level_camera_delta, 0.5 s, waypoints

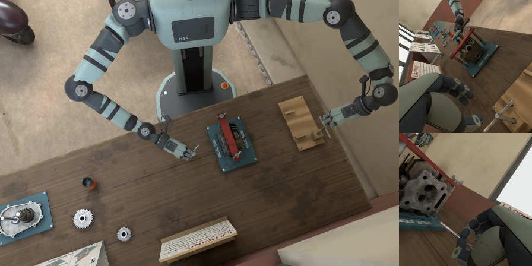R -53 1285 329, 65 74 -15, 56 -61 -56, 0, tips 15 31 90, 16 43 92, 5 38 52, -8 36 47. L 438 1122 406, 0 100 1, 96 0 29, 25, tips 12 -20 104, 20 -59 105, 5 -58 105, -9 -34 55. Base. Camera 1335, -2 95 31, 100 2 0

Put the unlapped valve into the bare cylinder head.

R554501510517557481501t500504498i501496498m500500500r500500500 L500500500500500500499t500500500i500500500m500500500r500500500 B500500500
